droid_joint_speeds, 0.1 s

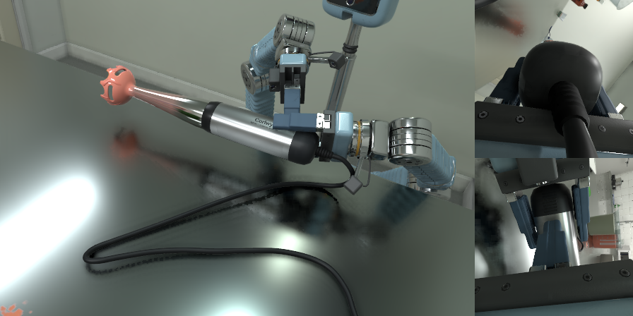R joints -46 28 9 42 -34 59 113, 541 105 1118, 78 49 -39, 42 6 91, 0. L joints 28 32 81 51 -6 61 -107, 576 104 1103, 43 -89 -13, 40 6 91, 66. Torso joints 237. Camera 1139 360 1506, -68 -41 -61, -58 81 10

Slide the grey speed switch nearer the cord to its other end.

[0.09, -0.09, 0.01, 0.10, 0.06, -0.04, -0.06, 1.00, 0.00, 0.00, 0.00, 0.00, 0.00, 0.00, 0.00, 0.41, 0.000]
